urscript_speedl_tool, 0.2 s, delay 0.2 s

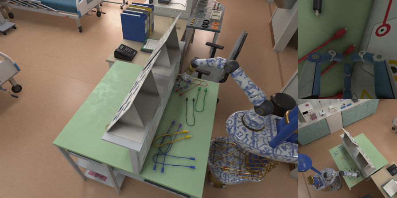R 262 1158 1148, -46 83 -30, -83 -28 48, 21, tips 0 -19 133, 16 9 132, -16 9 132. Base. Camera 1185, 0 75 66, 100 0 0

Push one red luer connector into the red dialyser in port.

speedl(in_tool([0.009, 0.003, 0.020, 0.00, 0.00, 0.00]), a=5)
rq_move(217)
set_thumb([0.000, 0.000, 0.000])
set_index([0.000, 0.000, 0.000])
set_middle([0.000, 0.000, 0.000])
set_base([0.000, 0.000, 0.00])
